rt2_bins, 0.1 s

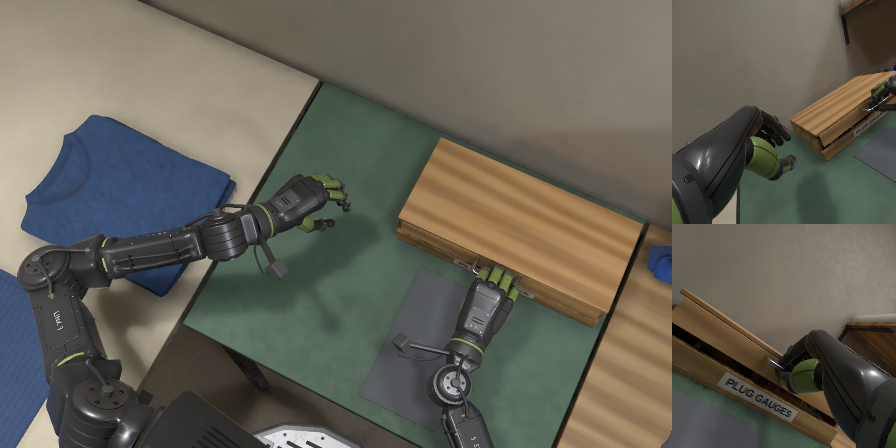R 561 -165 934, 77 1 -64, 64 1 77, 0, tips 15 42 124, 21 51 125, 5 51 123, -12 57 120, -27 54 109. L 517 113 1028, 33 -39 -86, -86 24 -45, 23, tips 15 -28 124, 21 -65 125, 4 -66 125, -12 -67 122, -27 -68 110. Base. Camera 84 -174 2371, 29 19 -94, 45 -89 -4

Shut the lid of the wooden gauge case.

0 128 128 126 128 128 128 255 128 128 128 128 128 128 128 128 128 128 128 128 128 128 128 128 128 128 128 128 128 194 128 128 128 128 128 128 128 128 128 128 128 128 128 128 128 128 128 128
